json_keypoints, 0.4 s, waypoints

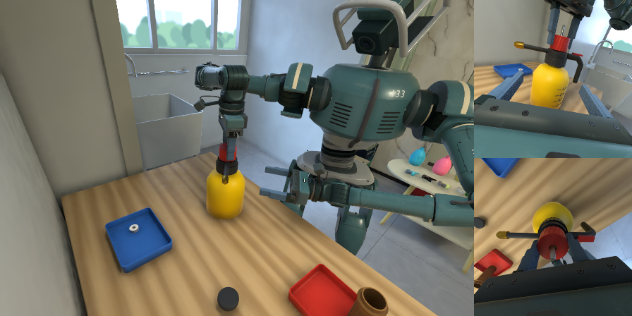R 301 -356 222, 1 -1 -100, -84 -55 0, 51. L 293 -230 150, 9 -100 0, -100 -9 0, 110. Base. Camera 851 -161 534, -83 -25 -50, -33 94 7
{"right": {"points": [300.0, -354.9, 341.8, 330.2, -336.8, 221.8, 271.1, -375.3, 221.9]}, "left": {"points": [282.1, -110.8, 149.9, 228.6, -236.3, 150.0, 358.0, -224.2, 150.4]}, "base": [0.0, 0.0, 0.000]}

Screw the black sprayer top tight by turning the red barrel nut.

{"right": {"points": [299.7, -355.2, 335.9, 328.7, -343.7, 216.1, 273.2, -367.8, 215.6]}, "left": {"points": [282.6, -111.5, 149.6, 229.0, -237.1, 149.6, 358.5, -225.0, 149.9]}, "base": [-0.1, 0.0, 0.000]}
